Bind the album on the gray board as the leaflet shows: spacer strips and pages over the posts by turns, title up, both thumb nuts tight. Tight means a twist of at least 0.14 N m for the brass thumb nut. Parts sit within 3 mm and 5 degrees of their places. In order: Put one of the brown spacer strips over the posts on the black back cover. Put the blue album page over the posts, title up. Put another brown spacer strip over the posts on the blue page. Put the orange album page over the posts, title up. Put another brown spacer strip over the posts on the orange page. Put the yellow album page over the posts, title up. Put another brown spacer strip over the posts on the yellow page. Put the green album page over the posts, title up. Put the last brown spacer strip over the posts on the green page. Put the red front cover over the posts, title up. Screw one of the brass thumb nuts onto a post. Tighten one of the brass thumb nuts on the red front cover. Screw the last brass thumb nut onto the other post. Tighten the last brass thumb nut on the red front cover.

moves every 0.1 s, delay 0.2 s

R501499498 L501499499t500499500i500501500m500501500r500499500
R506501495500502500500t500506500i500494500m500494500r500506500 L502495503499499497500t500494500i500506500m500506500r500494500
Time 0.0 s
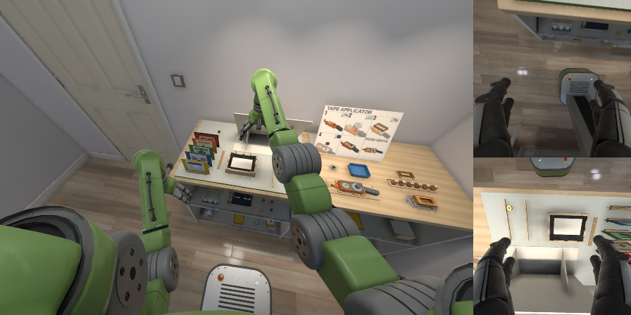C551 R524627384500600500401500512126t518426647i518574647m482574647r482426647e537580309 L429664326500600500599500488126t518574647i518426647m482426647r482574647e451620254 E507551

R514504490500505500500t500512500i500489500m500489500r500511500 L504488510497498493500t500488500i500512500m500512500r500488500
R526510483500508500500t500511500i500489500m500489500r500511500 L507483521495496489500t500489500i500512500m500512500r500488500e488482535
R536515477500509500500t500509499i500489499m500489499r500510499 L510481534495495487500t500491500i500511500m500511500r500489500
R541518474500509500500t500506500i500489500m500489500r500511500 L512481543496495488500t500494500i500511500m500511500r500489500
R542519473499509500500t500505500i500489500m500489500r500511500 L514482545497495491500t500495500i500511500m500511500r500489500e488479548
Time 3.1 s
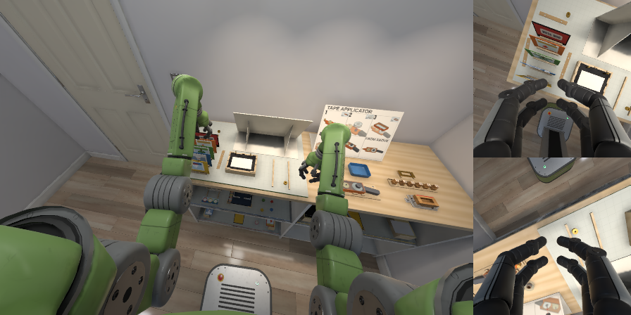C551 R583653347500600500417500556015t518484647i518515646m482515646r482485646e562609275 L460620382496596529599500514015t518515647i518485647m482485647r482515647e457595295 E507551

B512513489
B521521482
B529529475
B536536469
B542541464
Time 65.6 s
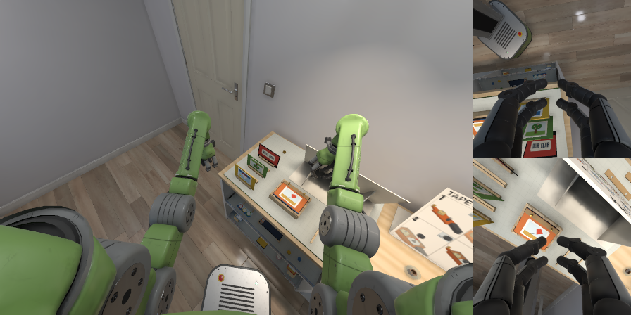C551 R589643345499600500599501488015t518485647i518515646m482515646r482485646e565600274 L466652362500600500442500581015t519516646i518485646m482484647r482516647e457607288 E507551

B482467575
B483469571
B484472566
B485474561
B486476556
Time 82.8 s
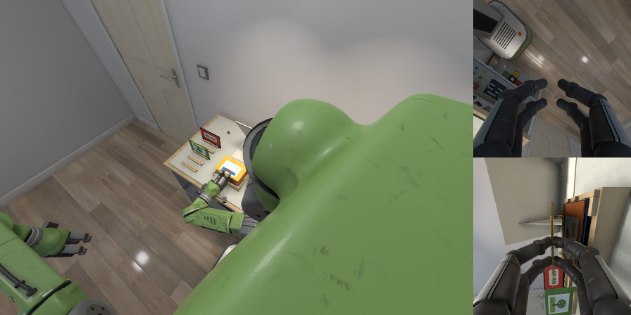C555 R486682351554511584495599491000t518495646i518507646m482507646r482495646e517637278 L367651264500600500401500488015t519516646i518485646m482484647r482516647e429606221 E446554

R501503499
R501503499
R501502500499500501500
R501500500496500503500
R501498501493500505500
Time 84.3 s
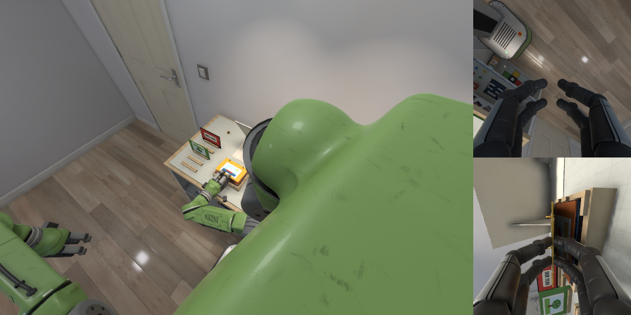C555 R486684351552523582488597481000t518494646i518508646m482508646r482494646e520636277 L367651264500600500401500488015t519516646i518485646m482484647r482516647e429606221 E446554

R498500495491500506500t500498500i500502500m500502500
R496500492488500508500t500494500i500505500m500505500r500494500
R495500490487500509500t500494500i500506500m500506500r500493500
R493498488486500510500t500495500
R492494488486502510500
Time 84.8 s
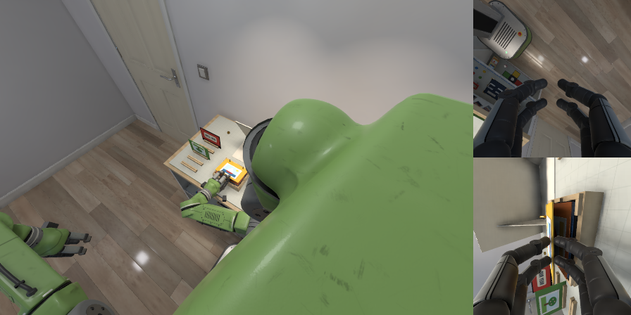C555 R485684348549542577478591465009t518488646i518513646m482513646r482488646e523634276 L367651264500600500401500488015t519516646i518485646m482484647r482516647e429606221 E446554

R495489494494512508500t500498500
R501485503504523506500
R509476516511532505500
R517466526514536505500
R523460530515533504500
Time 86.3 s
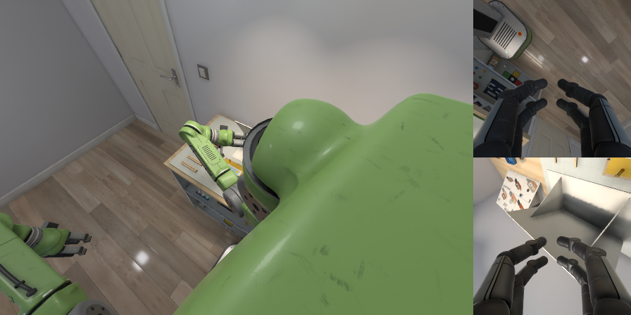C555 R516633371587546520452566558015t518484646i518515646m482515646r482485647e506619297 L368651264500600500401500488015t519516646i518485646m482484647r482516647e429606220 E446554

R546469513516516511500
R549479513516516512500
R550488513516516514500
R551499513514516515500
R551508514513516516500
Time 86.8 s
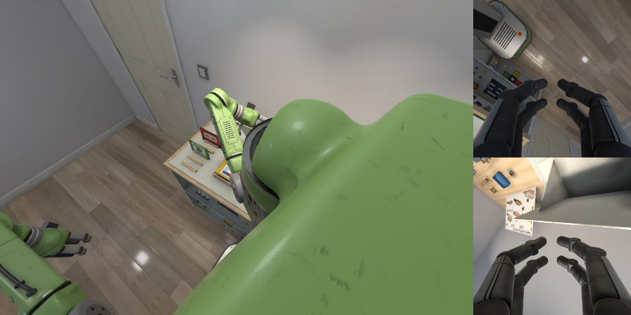C555 R540621379580560509463536586015t518484646i518515646m482515646r482485647e511614305 L367651264500600500401500488015t519516646i518485646m482484647r482516647e429606220 E446554

R549519515512515516500
R547527515511514517500
R544532515510514517500
R540536516509514516500
R537539516508514515500
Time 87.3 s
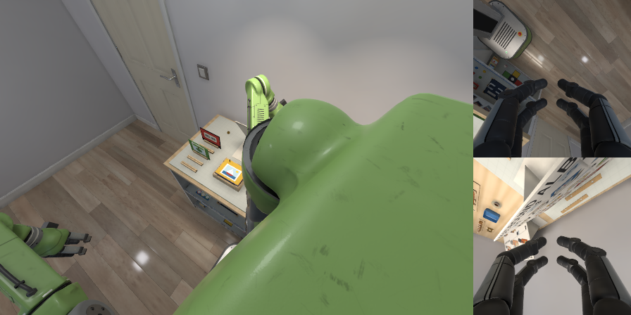C555 R564632387560580503484509598015t518484646i518515646m482515646r482485647e522612314 L367651264500600500401500488015t519516646i518485646m482484647r482516647e428606220 E446554

R535542516508514515500
R533544516508514516500
R531545515507515516500e526490516 Le499501501
R528546515507516516500
R526548515508517516500
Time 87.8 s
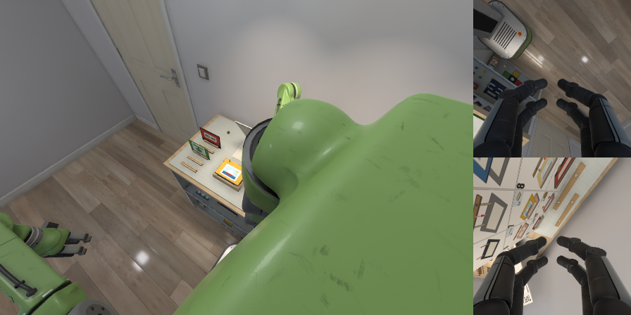C555 R582655396536593500511496599015t518484646i518515646m482515646r482485647e535609324 L367651264500600500401500488015t519516646i518485646m482484647r482516647e428607220 E446554

R522547514508518516500
R519542513508518516500
R513534510507516514500e524497513
R507526506506514511500
R502514502504508506500
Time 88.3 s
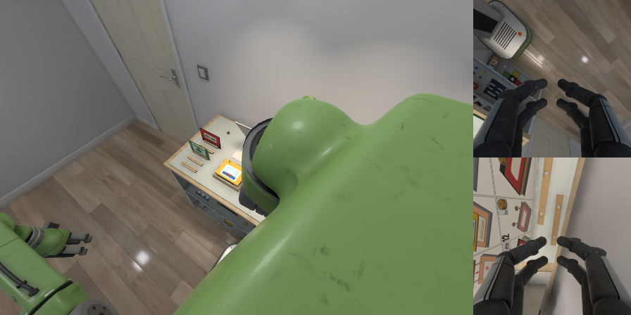C555 R592677403509600503543493590015t518484646i518515646m482515646r482485647e550604333 L367651264500600500401500488015t519516646i518485646m482484647r482516647e428607220 E446554

R501503499
R499500498501500500500
hold
R500500499
R501504499e501503501 L501503499
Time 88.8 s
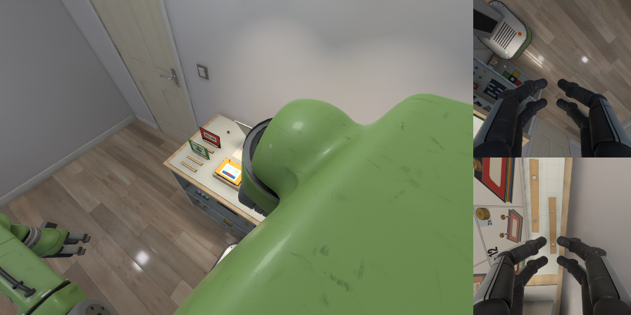C555 R592680404504600506550493586015t518484646i518515646m482515646r482485647e552604334 L367650264500600500401500488015t519516646i518485646m482484647r482516647e428606220 E446554

R501508499e500509501 L501509499
R500510498e500512500 L501511499
R499506498e500508500 L500507498
Re500502501
hold
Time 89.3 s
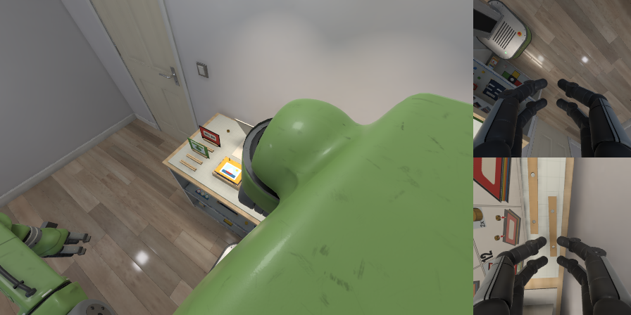C555 R592680404504600506550493586015t518484646i518515646m482515646r482485647e552604334 L367650264500600500401500488015t519516646i518485646m482484647r482516647e428606220 E446554

hold
hold
R501507500
R501514501499500501500
R501520501
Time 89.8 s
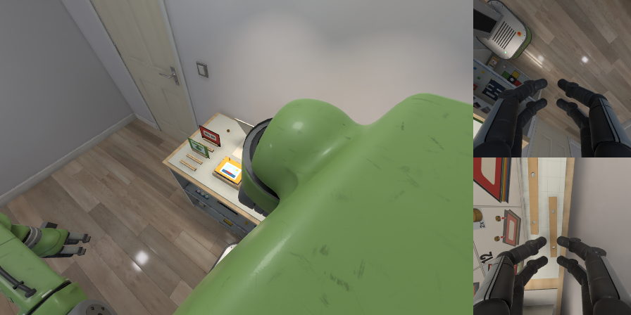C555 R593681405504600506550493586015t518484646i518515646m482515646r482485647e552604335 L367650264500600500401500488015t519516646i518485646m482484647r482516647e428606220 E446554

R502522501499500501500
R501522500
R501519500
R500514499
R500509498
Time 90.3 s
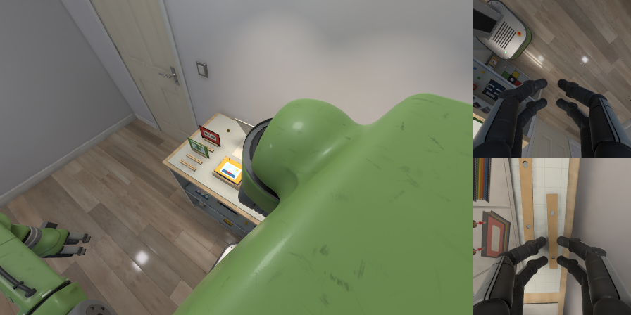C555 R593693405502600504550495586015t518484646i518515646m482515646r482485647e556602340 L367650264500600500401500488015t519516646i518485646m482484647r482516647e428606220 E446554

R499504496499500501500
R497502494498500502500
R496501493498500502500
R496501492497500501500e498505497
R497501493498500501500e498507496 Le500496500
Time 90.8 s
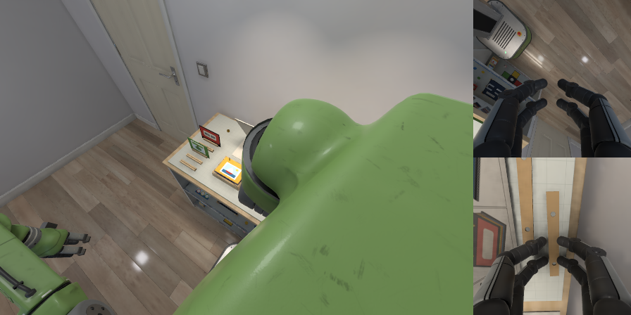C555 R592696405501600502550498586015t518484646i518516646m482516646r482486646e557599343 L367650264500600500401500488015t519516646i518485646m482484647r482516647e428606220 E446554

Re499504497
L500499499
Rt500501500i500497500m500497500r500502500
Rt500504500i500495500m500495500r500504500
Rt500504501r500505500
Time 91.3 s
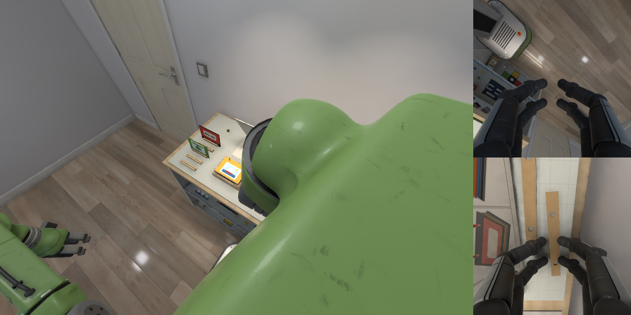C555 R592696404500600501550499586016t518484646i518516647m482517647r482485646e557601342 L367650264500600500401500488015t519516646i518485646m482484647r482516647e428605220 E446554

R498502495t500504501i500494500m500494500r500505500
Rt500504500i500494500m500494500r500505500
Rt500505500i500494500m500494500r500505500
Rt500506500i500493499m500493499r500505500
Rt500505500i500492499m500492499r500505500
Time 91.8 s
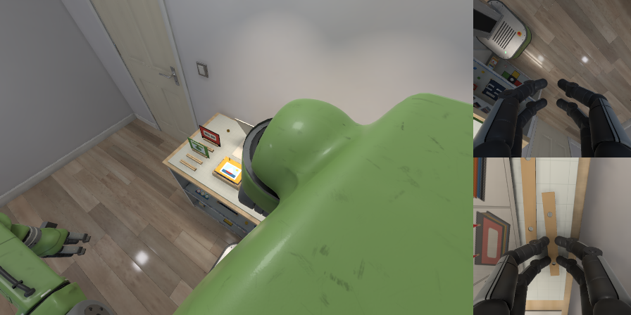C555 R592695404500600501550499586005t518491647i518512648m482514648r482491647e557601342 L367650264500600500401500488015t519516646i518485646m482484647r482516647e428605220 E446554

Rt500501500m500492499r500501500
Rt500504498i500493497m500493497r500506497
Rt500507496i500489494m500489494r500511494
Rt500508496i500489494m500489494
Rr500511495
hold
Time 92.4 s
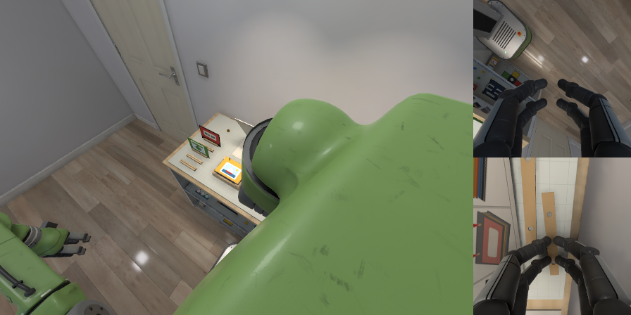C555 R592695404500600501550499586002t518492647i518511648m482512647r482492647e557601342 L367650264500600500401500488015t519516646i518485646m482484647r482516647e428605220 E446554

hold
R499498497
R499491497500500500500e496510495
R499481498500497499500
R497472496500492497500
R491461494500481494500
R486450493500470491500
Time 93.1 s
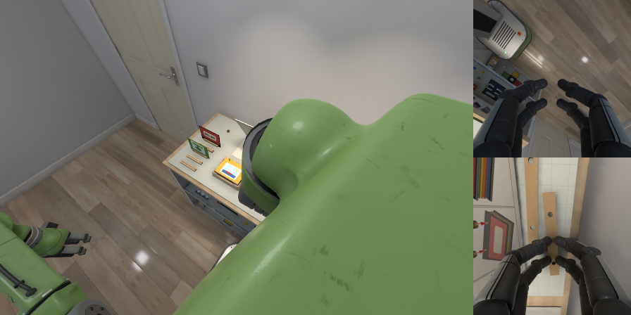C555 R592692404501600501548499588002t518493647i518511648m482512647r482491647e553608337 L367651264500600500401500488015t519516646i518485646m482484647r482516647e428606220 E446554

R484445495501467490500
R483446498501468491500
R482448500500470492500
R481448501500470492500
R479449501500469493500
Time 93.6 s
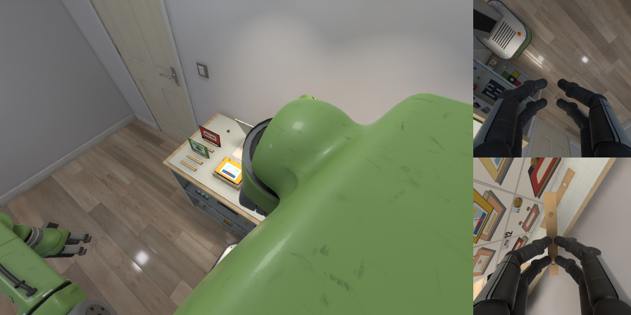C555 R585666403515599508497493600002t518493647i518511648m482512647r482491647e543615328 L367651264500600500401500488015t519516646i518485646m482484647r482516647e428606220 E446554

R476449501501468493500
R474449500501468492500
R471451499501467492500
R469453498501466492500
R467455497501465492500
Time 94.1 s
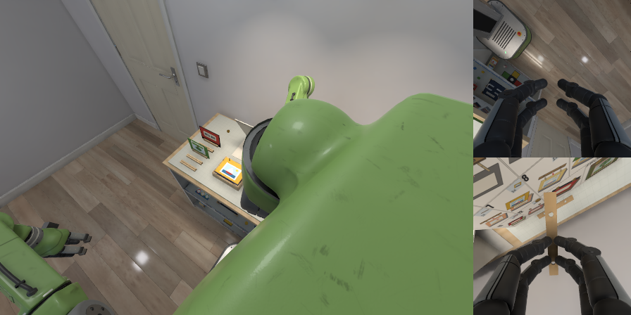C555 R573640404522595521443495582002t518493647i518511648m482512647r482491647e535613324 L367651264500600500401500488015t519516646i518485646m482484647r482516647e428606220 E446554

R464458495500464491500
R462461492500463491500
R458466489499462491500
R455472486499461490500
R452481482498462490500
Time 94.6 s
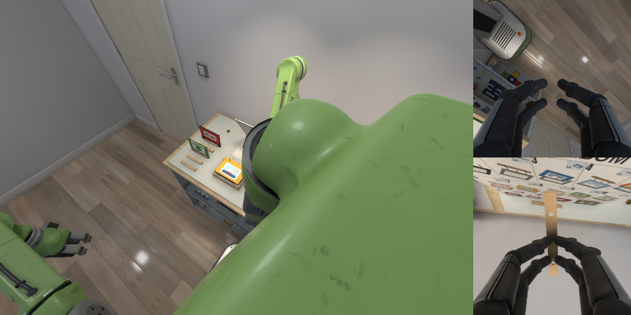C555 R554619402519591536405507531002t519493647i518511648m482512647r482491647e528610321 L367651264500600500401500488015t519516646i518485646m482484647r482516647e428606220 E446554

R451490479497463491500
R451500476495466491500
R454509474494469492500
R457518474492473494500
R460525475491477495500
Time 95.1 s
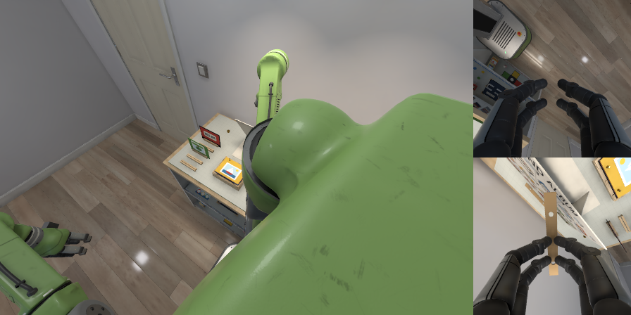C555 R529613392510591541409525467002t518493647i518511648m482512647r482491647e520611311 L367651264500600500401500488015t519516646i518485646m482484647r482516647e429606220 E446554

R464531476490480496500
R467536477489483497500
R471541479488487499500
R475544482487489500500
R479546486487492501500
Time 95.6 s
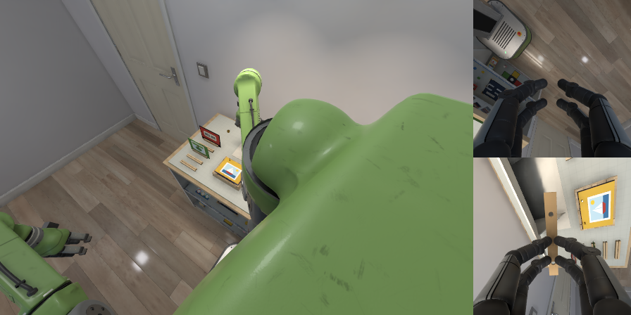C555 R509629380505596527430523433002t518493647i518511648m482512647r482491647e515616301 L367651264500600500401500488015t519516646i518485646m482484647r482516647e429606221 E446554

R482549489488494502500
R487551492489495502500
R490551495490496502500
R493549497493497502500
R496545498496498501500
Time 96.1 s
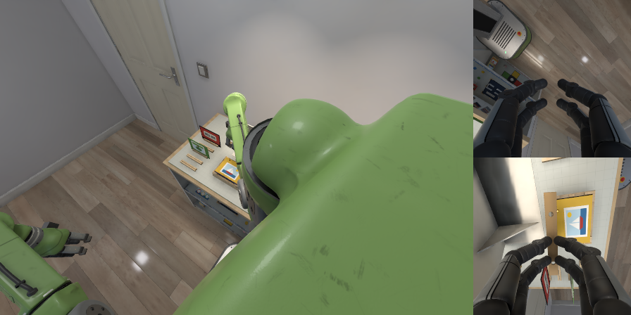C555 R499656374501600506439505421002t518493647i518511648m482512647r482491647e514624301 L367651264500600500401500488015t519516646i518485646m482484647r482516647e429606220 E446554

R499536499498499501500
R500526499500499500500
R500513499
hold
hold
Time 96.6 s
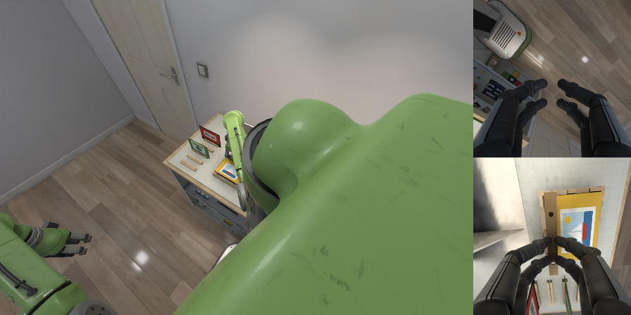C555 R497676373500600499441499419002t518493647i518511648m482512647r482491647e514631300 L367651264500600500401500488015t519516646i518485646m482484647r482516647e429606220 E446554

hold
hold
hold
R500499499
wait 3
R501502499500498500500
R502504499500497500500
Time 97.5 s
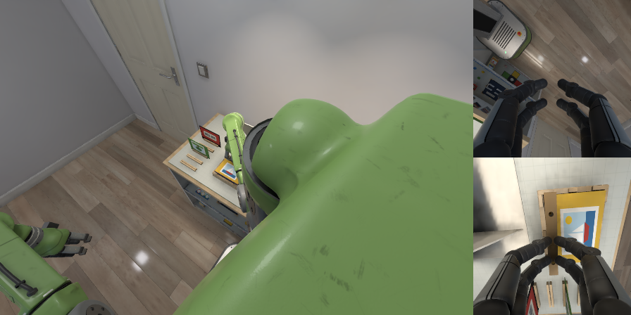C555 R497676373500600500441500419002t518493647i518511648m482512647r482491647e514632300 L367651264500600500401500488015t519516646i518485646m482484647r482516647e429606220 E446554

R502505499501498500500
R501504499501499500500
R500505499
R500505499
R501506499
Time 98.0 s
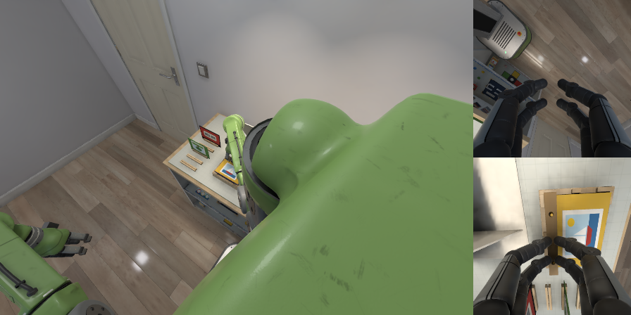C555 R497678373500600500444500417002t518493647i518511648m482512647r482491647e514633300 L367651264500600500401500488015t519516646i518485646m482484647r482516647e429606220 E446554

R501505499
R500505499
R500505499
R501506498
R501508498
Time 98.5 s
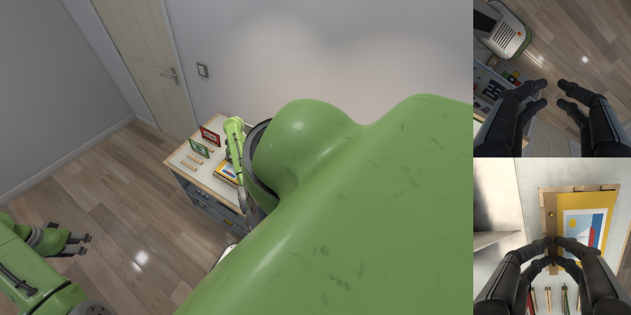C555 R497681374500600500444500417002t519493647i518511647m482512647r482491647e514634300 L367651264500600500401500488015t519516646i518485646m482484647r482516647e429606221 E446554

R500500500500500500500
hold
hold
hold
R502500498
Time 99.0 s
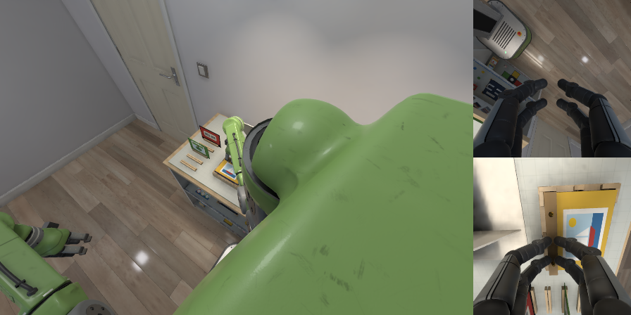C555 R497681374500600500444500417002t519493647i518511647m482511647r482491647e514634300 L367651264500600500401500488015t519516646i518485646m482484647r482516647e429606220 E446554

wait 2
R501502498
R501504498
R501507498
R501508498
R501500500
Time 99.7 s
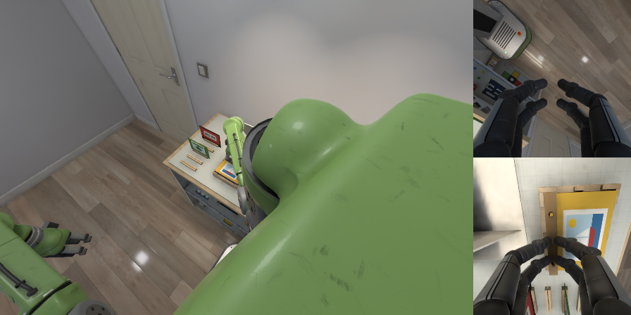C555 R497681374500600501444501417002t519493647i518511647m482511647r482491647e514634300 L367651264500600500401500488015t519516646i518485646m482484647r482516647e429606221 E446554

R501500499
hold
hold
hold
hold
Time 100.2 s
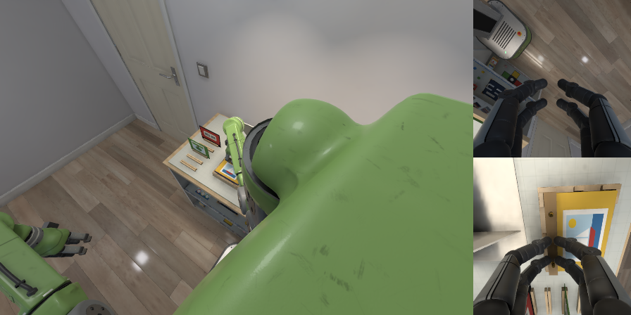C555 R497681373500600500444500417002t518493647i518511647m482511647r482491647e514634299 L367651264500600500401500488015t519516646i518485646m482484647r482516647e429606220 E446554

R500498499m500489496
R500498499t500503498i500492497m500493497r500507496
R500498499t500497499i500499499m500499499r500500498
R501497499t500492500i500504499m500504500r500495499
R501492499t500492500i500506500m500505500r500494500
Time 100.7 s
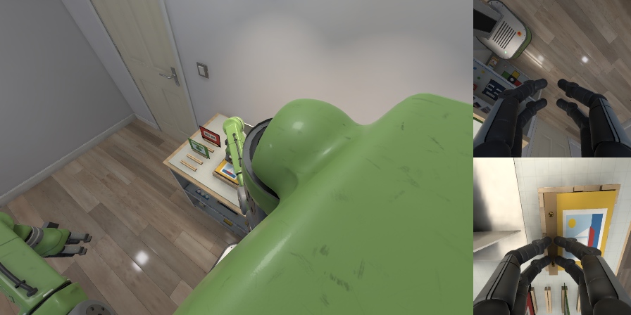C555 R497681373500600500444500417002t518492647i518511647m482511647r482490647e514634299 L367651264500600500401500488015t519516646i518485646m482484647r482516647e429606220 E446554

R500488499500502500500i500506500
R494486502499514500500t500498500i500503500r500497500
R488486505499527500500
R480485509500536500500
R474485512500540499500
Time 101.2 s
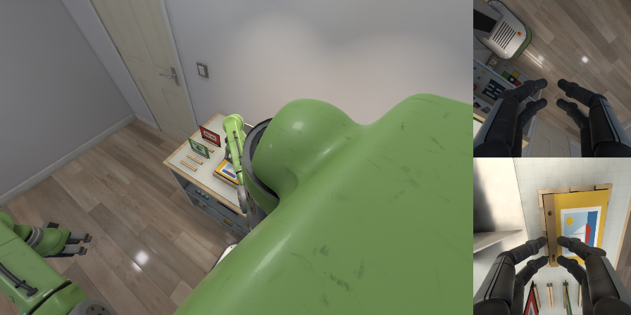C555 R496676374500600500433500425016t518484646i518516646m482516647r482485647e513630302 L367651264500600500401500488015t519516646i518485646m482484647r482516647e429606221 E446554

R470485514500542499500
R468487515500542500500
R467488515500542500500
R466489515501542500500
R466490515501543500500
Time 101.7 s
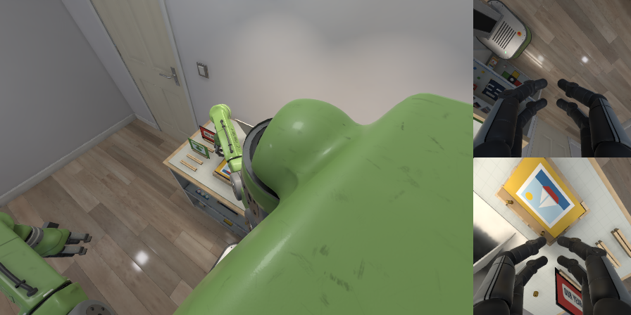C555 R481669381501600499401501490016t518484647i518516646m482516647r482484646e506620312 L367651264500600500401500488015t519516646i518485646m482484647r482516647e429606220 E446554

R467492514501542500500e482484519
R469493514501542500500e482485518
R470495513501542501500e482485518
R472495512501542501500e483484516
R474496511502542500500
